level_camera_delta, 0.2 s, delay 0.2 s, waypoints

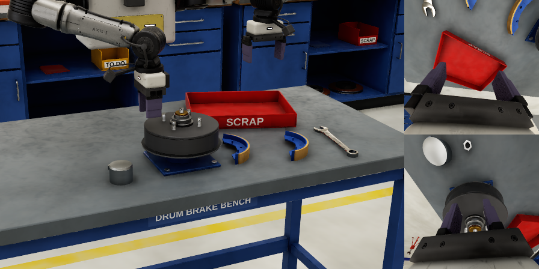R -124 529 1539, 0 100 0, -40 0 92, 45. L 185 454 1812, 0 100 0, -91 0 -41, 94. Base. Camera 682, 1 36 93, 100 -1 0

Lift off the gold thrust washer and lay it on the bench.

R569449525501499500500 L500500500 B500501500
